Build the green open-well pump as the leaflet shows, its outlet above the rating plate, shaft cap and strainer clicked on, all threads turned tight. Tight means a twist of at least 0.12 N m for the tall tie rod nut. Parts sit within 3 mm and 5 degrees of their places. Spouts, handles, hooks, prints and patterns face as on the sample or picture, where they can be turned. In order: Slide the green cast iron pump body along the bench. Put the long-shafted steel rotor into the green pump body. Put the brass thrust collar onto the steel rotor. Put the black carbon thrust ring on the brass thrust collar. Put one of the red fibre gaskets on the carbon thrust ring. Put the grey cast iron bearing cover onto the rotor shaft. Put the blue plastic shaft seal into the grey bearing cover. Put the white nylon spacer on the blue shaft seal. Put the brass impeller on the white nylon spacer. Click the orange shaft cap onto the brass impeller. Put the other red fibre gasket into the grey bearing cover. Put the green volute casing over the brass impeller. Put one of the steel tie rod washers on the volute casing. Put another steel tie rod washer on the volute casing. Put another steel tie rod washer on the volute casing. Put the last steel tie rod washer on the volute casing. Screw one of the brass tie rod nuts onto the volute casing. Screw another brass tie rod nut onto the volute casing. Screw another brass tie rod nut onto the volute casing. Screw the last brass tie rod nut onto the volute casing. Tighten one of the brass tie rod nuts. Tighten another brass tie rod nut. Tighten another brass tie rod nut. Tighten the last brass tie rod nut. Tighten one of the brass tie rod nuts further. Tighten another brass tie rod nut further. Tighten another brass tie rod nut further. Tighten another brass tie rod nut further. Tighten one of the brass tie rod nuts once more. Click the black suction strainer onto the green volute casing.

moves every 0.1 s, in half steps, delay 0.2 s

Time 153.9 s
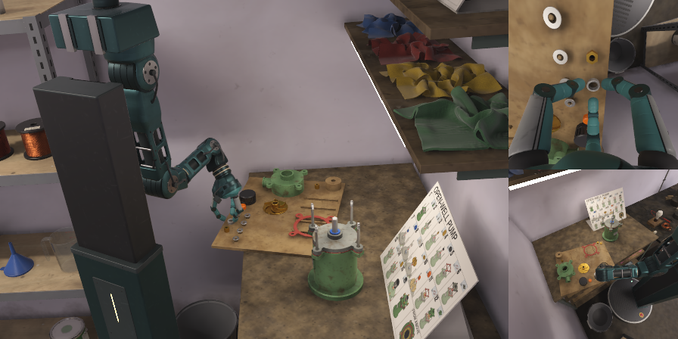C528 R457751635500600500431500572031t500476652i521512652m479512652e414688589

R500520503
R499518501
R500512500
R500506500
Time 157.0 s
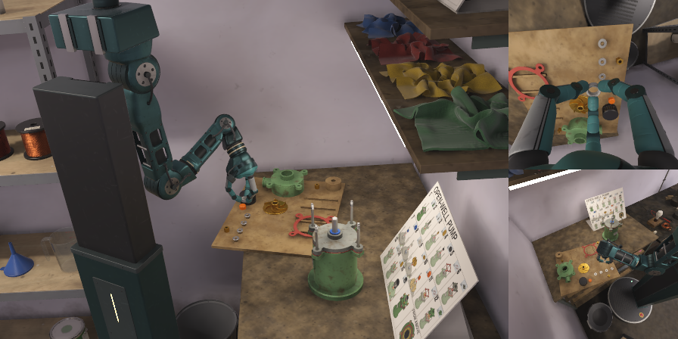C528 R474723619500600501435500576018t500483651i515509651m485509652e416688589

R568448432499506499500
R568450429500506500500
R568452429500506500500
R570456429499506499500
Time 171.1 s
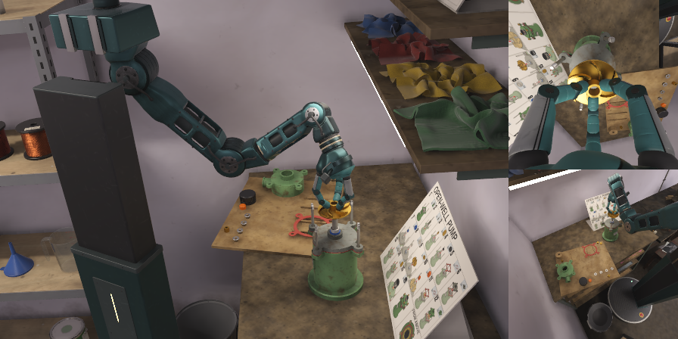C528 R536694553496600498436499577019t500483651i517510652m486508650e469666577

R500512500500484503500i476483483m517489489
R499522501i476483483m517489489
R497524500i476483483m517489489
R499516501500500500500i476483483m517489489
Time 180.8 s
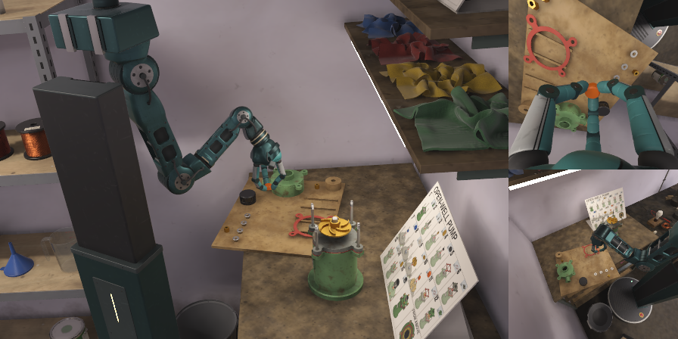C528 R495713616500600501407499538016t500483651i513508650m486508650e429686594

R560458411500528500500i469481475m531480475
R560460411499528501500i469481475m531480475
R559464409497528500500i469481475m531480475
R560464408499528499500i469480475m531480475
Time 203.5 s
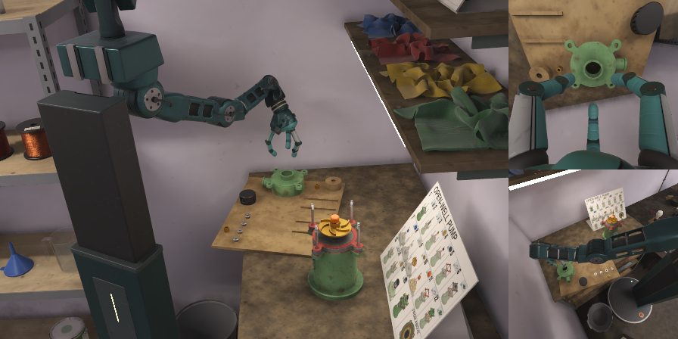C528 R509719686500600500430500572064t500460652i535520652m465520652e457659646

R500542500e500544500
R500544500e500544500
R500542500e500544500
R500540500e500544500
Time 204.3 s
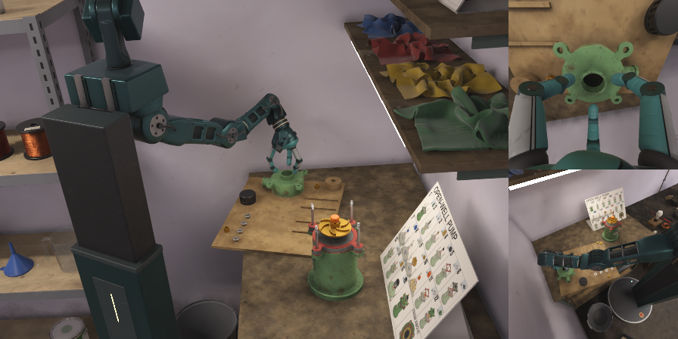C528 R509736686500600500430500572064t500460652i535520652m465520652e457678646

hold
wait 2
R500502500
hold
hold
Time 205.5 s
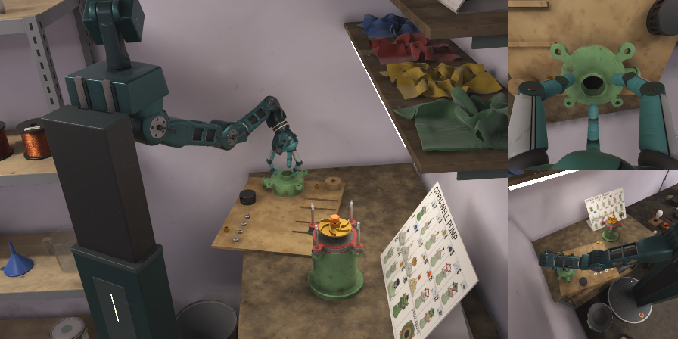C528 R509738686500600500430500572064t500460652i535520652m465520652e457679646

R500510500
hold
hold
hold
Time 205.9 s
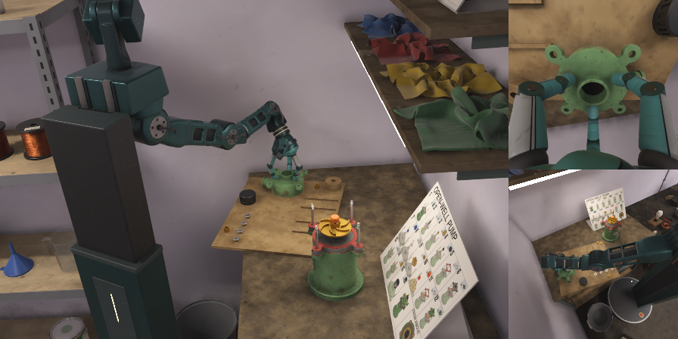C528 R509742686500600500430500572064t500460652i535520652m465520652e457679646

Rt500505500i495497500m505497500
Rt500511500i490494500m509495500
Rt500512500i490494500m510494500
Rt500505499i494496498m506496498
R500500500t500518492i477487488m524486488
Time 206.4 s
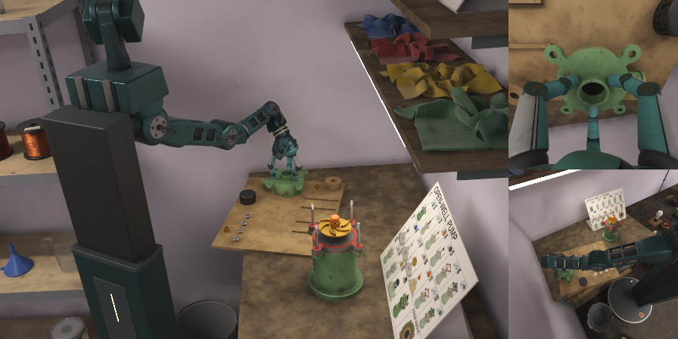C528 R509742686500600500430500572050t500467653i529517653m471517653e457679646

Rt500532483i462478474m540477473
Rt500537479i457475467m545474466
Rt500537479m545474465
Rt500536479
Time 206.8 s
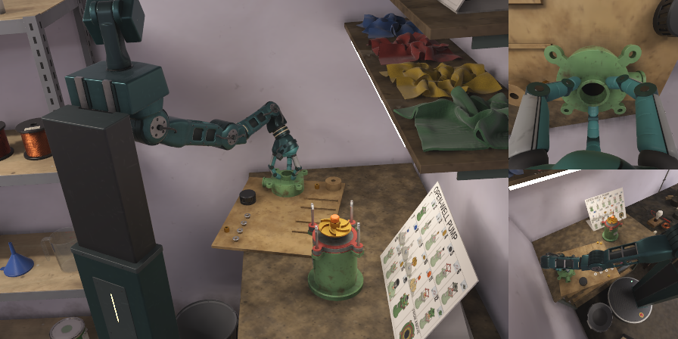C528 R509743686500600500430500572045t500470651i526515651m472516652e457679646

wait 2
R501494501
R501484501e500480503
R501468501e500464503
R501446501e500454503
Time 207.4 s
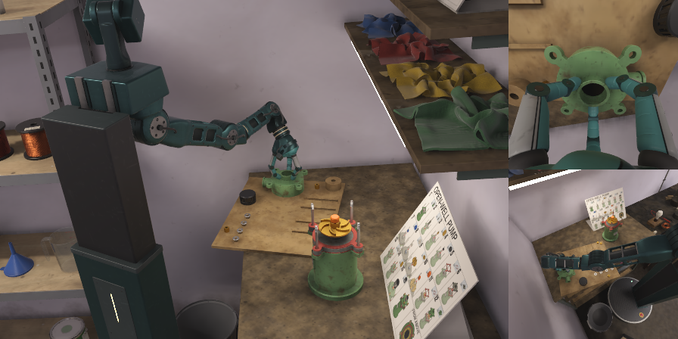C528 R509743686500600500430500572044t500470651i526515651m472516652e457679646

R500430500e499454501
R497422497e499456501
R497430497e500456500
R499440499e500454500
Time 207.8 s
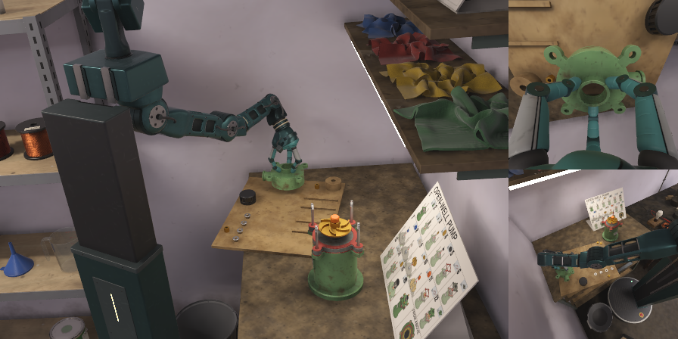C528 R510734686500600500430500572044t500471651i526515651m472516652e457672646

R499448499e501454501
R499446499e501454501
R499444499e501454501
R497448497e501456501
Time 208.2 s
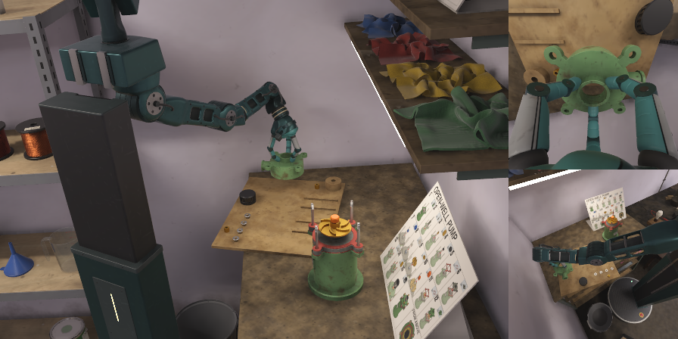C528 R510722686500600500430500572044t500471651i526515651m472516652e457660646

R497448497t500535480i457477467e501454501
R497454497i457477467m545473464e501452501
R499466499i457477467e501462501
Ri457477467e503482503
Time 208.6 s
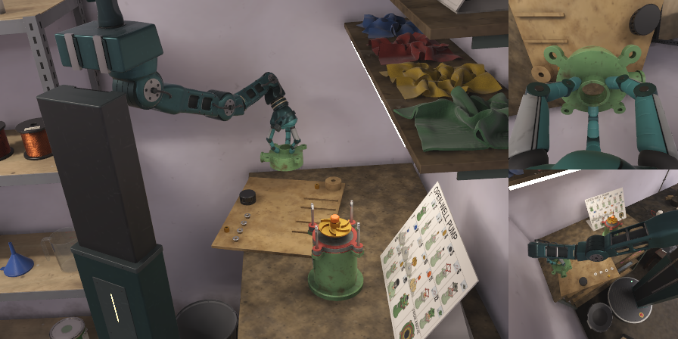C528 R509714686500600500430500572044t500471651i526515651m472516652e457654646

Ri457477467
Ri457477467
Ri457477467
Ri457477467
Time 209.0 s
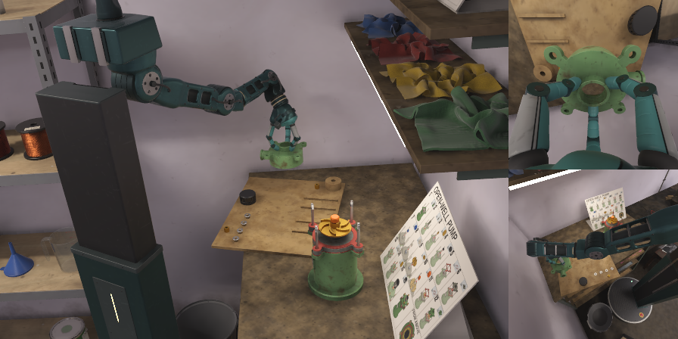C528 R509713686500600500430500572044t500471651i526515651m472516652e457649646

R499480496i457477467
R500466492i457477467
R504452476500498500500i457477467
R508440452500496500500i457478467
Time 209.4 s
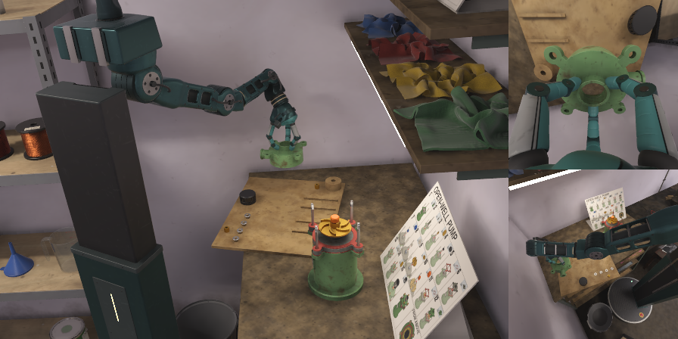C528 R510711686500600500430500572044t500471651i526515651m472516652e457650645

R512436425500494500500i457478467
R515436408501492499500i457478467
R519442398501490499500i457478467
R521448397500490500500i457478467
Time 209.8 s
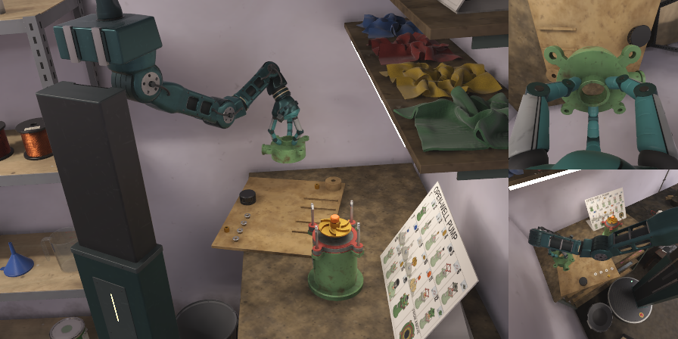C528 R512702675500600499428500569044t500471651i526515651m472516652e457657640

R519456395500492500500i457478467
R519460395500492500500i456478467
R519464395501492499500i456478467
R518464394501492499500i456478467
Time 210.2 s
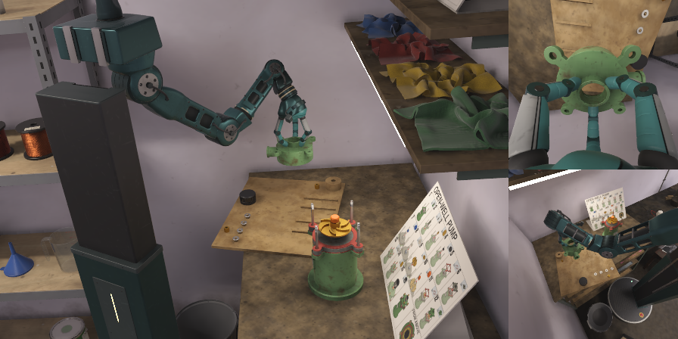C528 R517694654500600500424500564044t500471651i526515651m472516652e459667628

R518464391500492500500i456478467
R518464391500492500500i456478467
R518466394500494500500i456478467
R518470394500494500500i456478467
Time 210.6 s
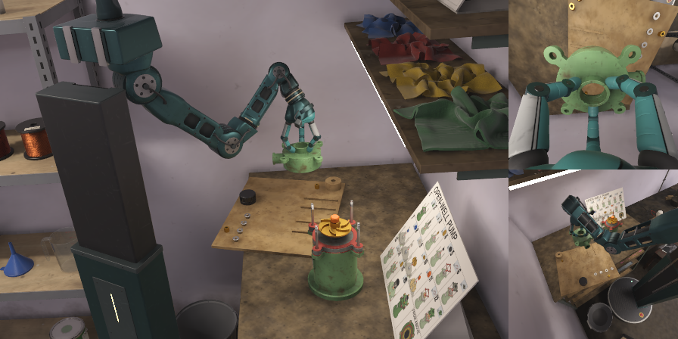C528 R521689632500600500420500560044t500471651i526515651m472516652e462672617

R517470392499494499500i456478467
R517470392499494499500i456479467
R517470392500494500500i456479467m546473463
R517470392500496500500i456479467
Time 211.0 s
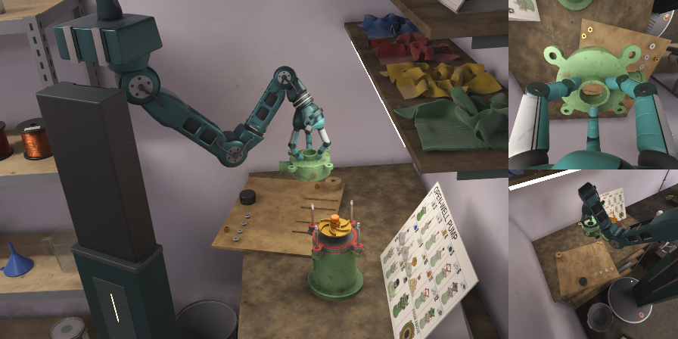C528 R526685609500600500417500556044t500471651i526515651m472516652e465673605

R515472391500496500500i456479467
R517472392501496499500i456479468
R515474391499496499500i456479468
R514476392499496499500i456479468
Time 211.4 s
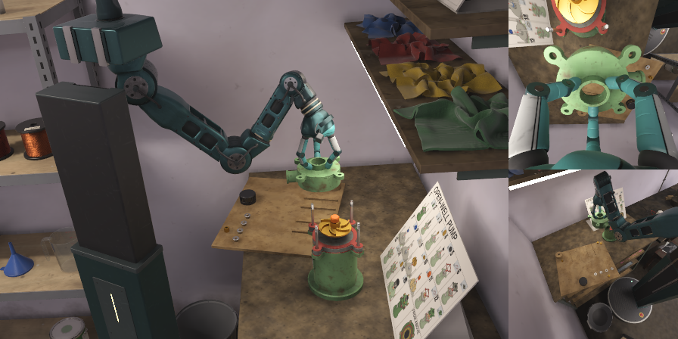C528 R530681587500600500415500553044t500471651i526515651m472516652e470672593

R512482397i456479468
R512486405501498499500i456479468
R508496424500498500500i456479468
R504504450t499535481i456479468
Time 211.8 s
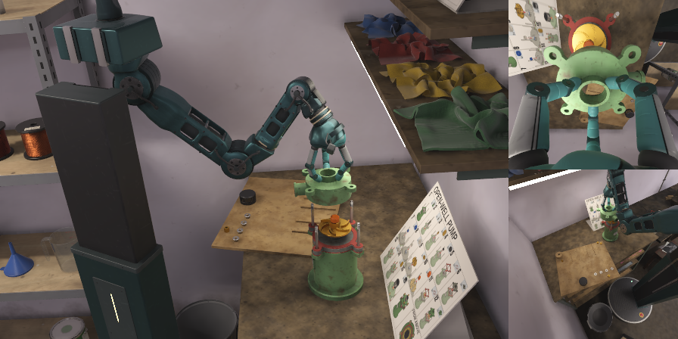C528 R534679565500600500414500551044t500471651i526515651m472516652e473669580

R501508479i456479468m546473462
Ri456479468
R497492503i456479468
Ri456479468
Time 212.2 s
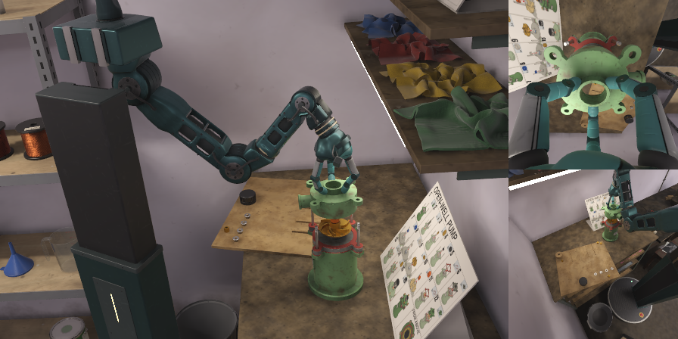C528 R536682555500600500414500550044t500470651i526515651m472516652e473669573

Ri456479468
Ri456479468
Ri456479468
Rt499534481i456479468
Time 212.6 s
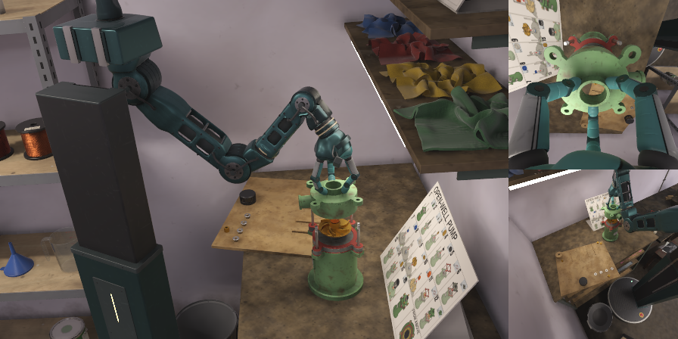C528 R536682555500600500414500550044t500471651i526515651m472516652e472669573

Ri456480469
Ri456480469
Ri456480468
Ri456480468m546473461
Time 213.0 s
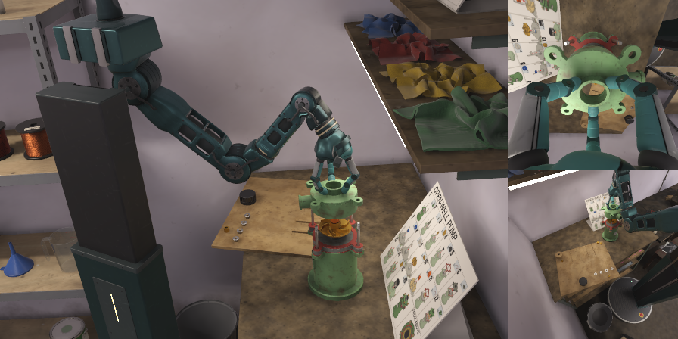C528 R536682555500600500414500550044t500470651i526515651m472516652e472669573

Ri456480468
R493488501i456480468
R492486500i456480469m547473461
Ri456480469
Ri456480469
Ri456480469
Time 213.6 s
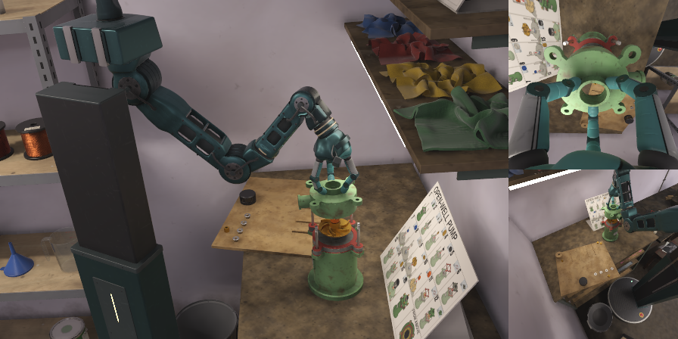C528 R535682555500600500414500550044t500470651i526515651m472516652e472669573

Rt499534481i456480469
R499498496501500501500t499534481i456480469
R500510486503500503500t499534481i456480469
R499526484t499534481i456480469
R496540490t499534481i456480469
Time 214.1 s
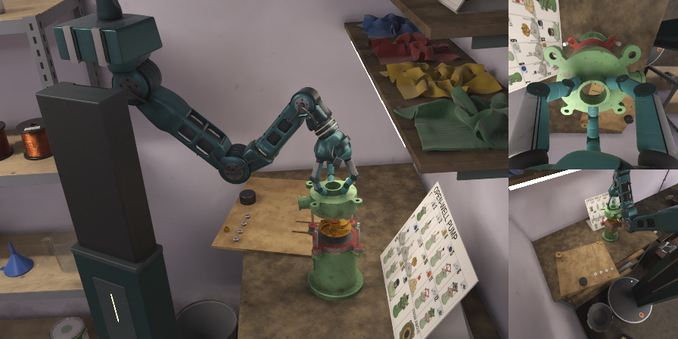C528 R536683555500600501414499550044t500470651i526515651m472516652e472669573

R496540499t499534481i456480469m547473460
R496528501i456480469
R497512503i456480469
R496502501i456480469m547473461
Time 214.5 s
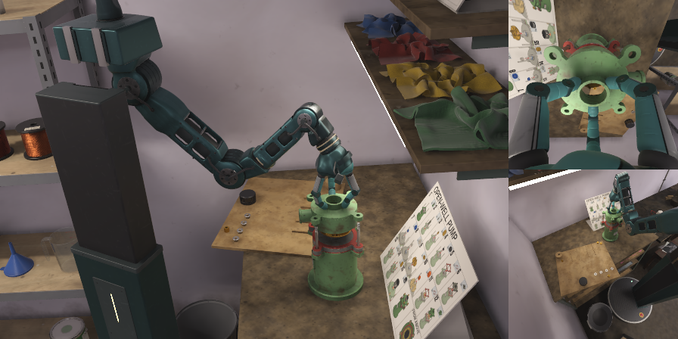C528 R536692553499600501414498550044t500470651i526515651m472516652e469672572

R497498500i456480469
R497500500i456480469
R497510500i456480469m547473460
R497524500t499534482i456481469m547473461
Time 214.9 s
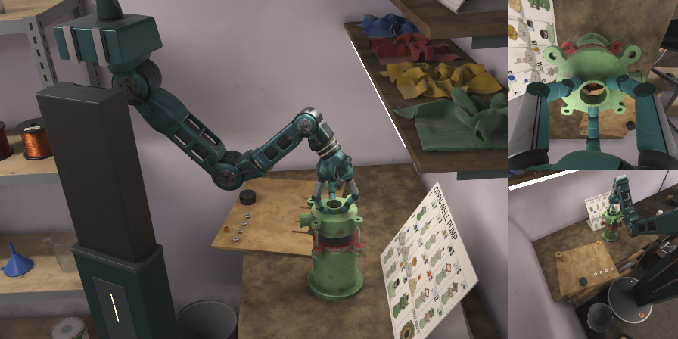C528 R536696553499600501414498550044t500470651i526515651m472516652e467674573

R497530500t499534482i456481469
R494528500i456481469
R497512500i456481469
Ri457481469m546473461
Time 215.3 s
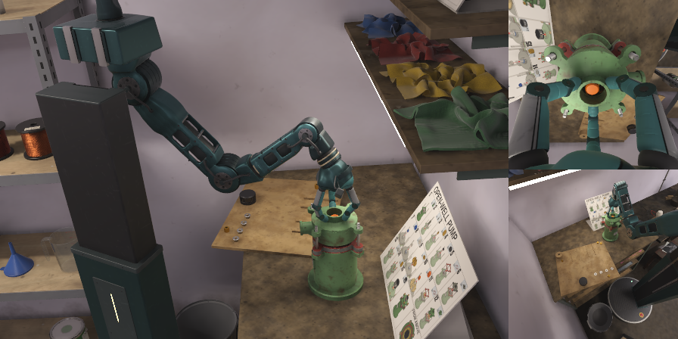C528 R536703553499600501414498550044t500470651i526515651m472516652e465676573

Rt499534482i456481470m546473462
R497498500t499534482i457481470m546473461
Rt499532483i458480471m545474464
R494508500t500516494i477490490m525485488
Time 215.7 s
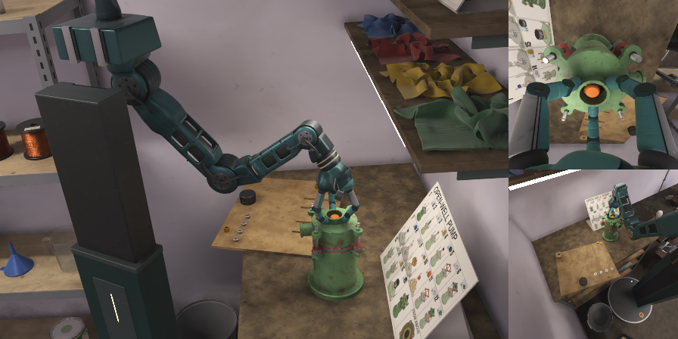C528 R536704553499600501414499550044t500470651i526515651m472516651e464676574

Rt500499500i499500500m500500501
R496510501i501500500
R497510500t500499500i501501500m499501500
Ri501501500m499501500
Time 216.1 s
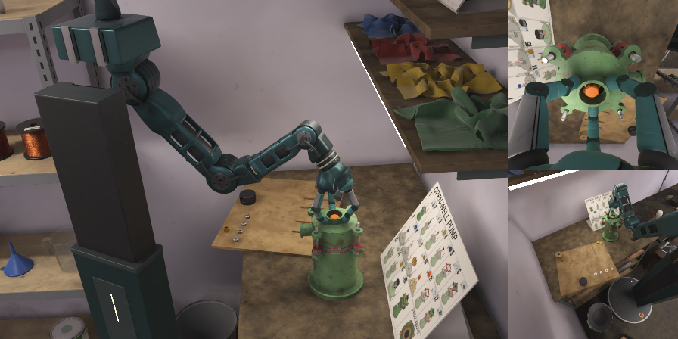C528 R536704553500600501414499550048t500468652i527515652m471517652e464677574

Rt500498500i502501500m498501500
R497510500i503502500m498501500
Rt500497500m498501500
R497498500m497501500
R497482500i503501501
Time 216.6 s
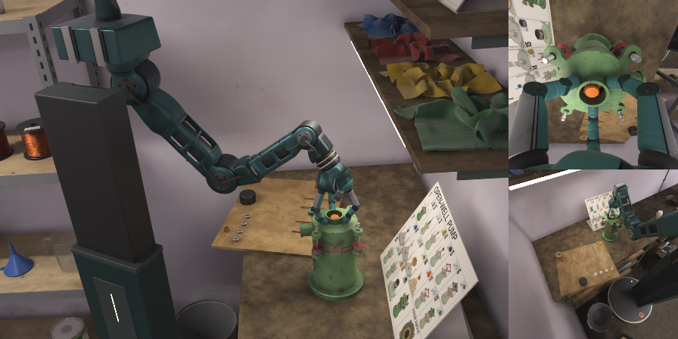C528 R536704553500600501414499550051t500467651i529516651m469518652e464677574

R500460500m499500500
R499446501t500499501i502501501m500500501
R499454501t500498501
R499478501
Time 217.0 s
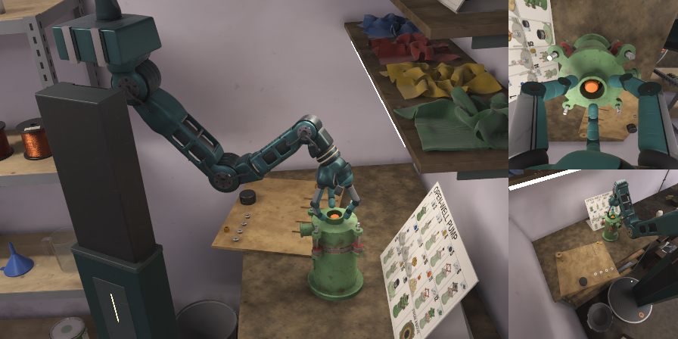C528 R536698553499600501414499550056t500464651i531518652m467519652e465675573

hold
R500500500
hold
hold
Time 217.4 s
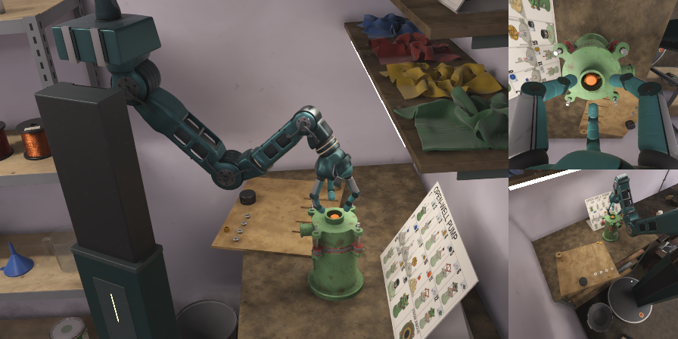C528 R535694553499600501414499550058t500463652i532518652m467519653e467673573

R500500500
R503502500
hold
hold
hold
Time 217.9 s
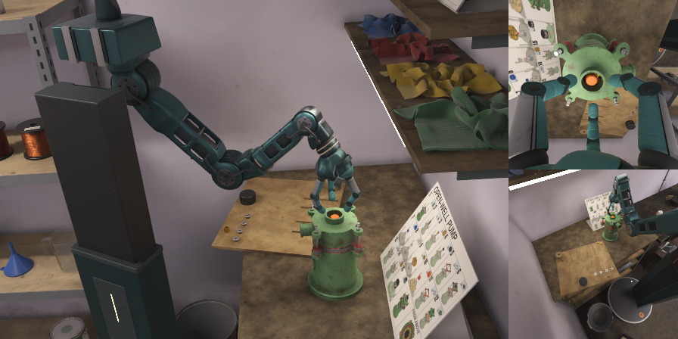C528 R536694553499600501414498550058t500463652i532518652m467519653e468673573

R490488507t500502500i498499500m503499500
R476478518500498500500t500508500i493496500m507496500
R452480534500496500500t500511500i490494500m510494500
R432488548500494500500t500511500i490494500m510494500
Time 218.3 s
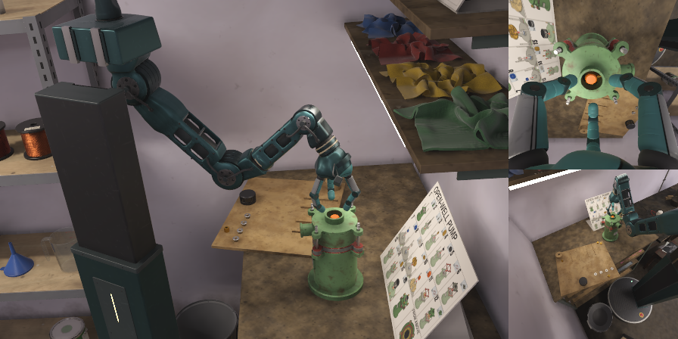C528 R535693554499600501414499550055t500464652i531518652m469518653e468673573

R420502558500492500500t500509497i488493495m513493495
R414512564500492500500t500501500i499499500m501499500
R413524565500492500500t500504499i495497498m505497498
R414530567499492501500t500515494i482490491m518490490
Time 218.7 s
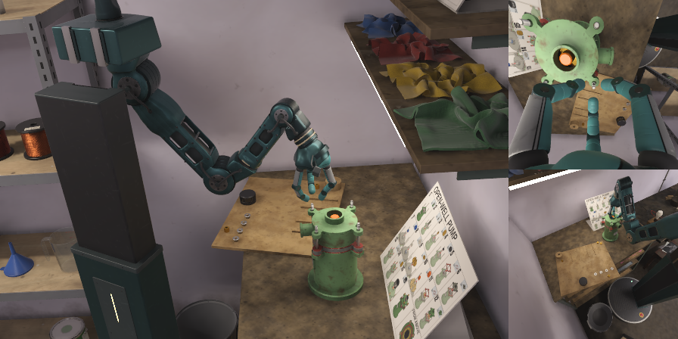C528 R521691564500600501411500546026t500478651i518510650m482510650e461679577

R415536565500492503500t500500501i500500501m501500500
R417542564501492501500i507504504m493504504
R420546561501492501500
R421550560500492500500
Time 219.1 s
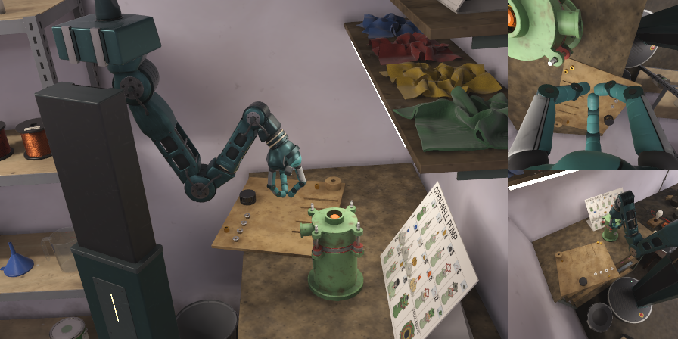C528 R503698577500600500409500541013t500482650i512507649m489507648e445688584

R425554558500492500500
R427560560501492501500
R430564557501494501500
R432570554500494500500
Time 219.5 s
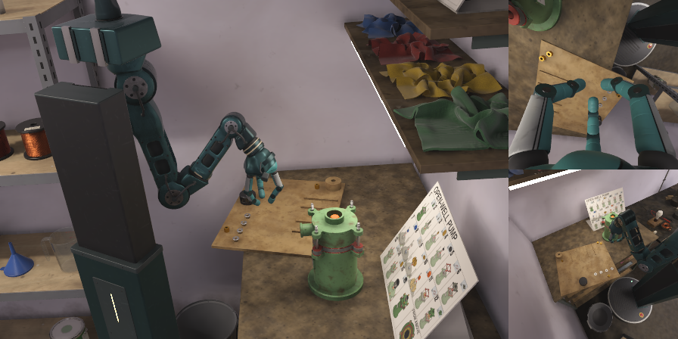C528 R486709590500600500407500536029t500477652i520511652m481511652e423694587

R437574550500492500500
R442578547500492500500
R449586543500494500500
R453592538501496501500
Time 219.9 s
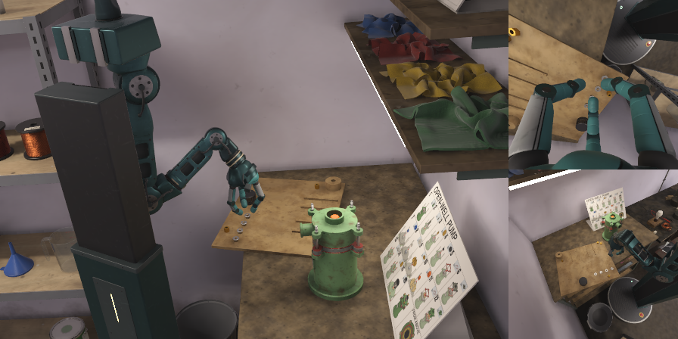C528 R471725602500600499405501530029t500477652i520511652m480511652e400694579

R465590530501496501500
R477584520
R489566511501498499500
R496546504
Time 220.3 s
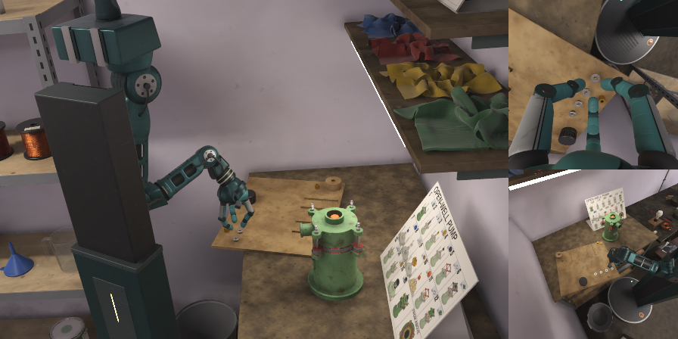C528 R463742608500600499404500527029t500477652i520511652m480511652e396692572

R499524501
hold
hold
hold
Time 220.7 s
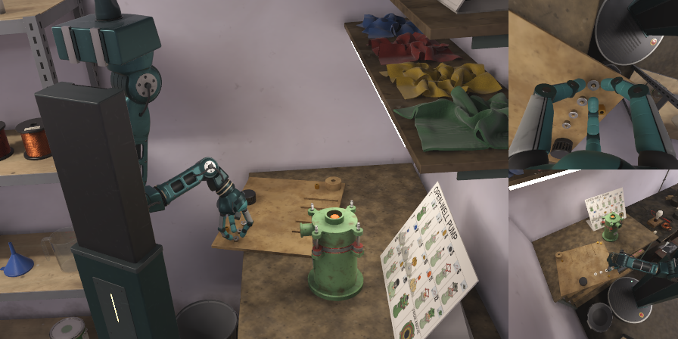C528 R462751609501600500404501527029t500477652i520511652m480511652e395692570

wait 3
R500510500
R500518500500502503500
R500520500
R501518501500500500500
R500512500
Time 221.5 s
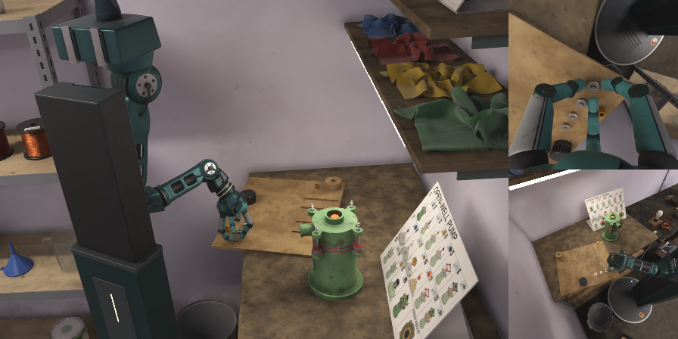C528 R462752609500600500404500527029t500477652i520511652m480511652e395692571

R500508500
hold
hold
Rt500502500i498499500m502499500
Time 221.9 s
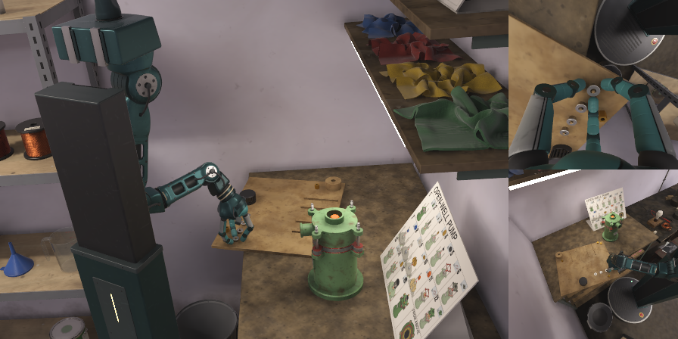C528 R462755609500600500404500527029t500477652i520511652m480511652e395692571

Rt500504500i496498500m504498500
Rt500504500
Rt500504500i496498500m504498500
Rt500501500i499499500m501499500
Rt500504499i495497498m505497498
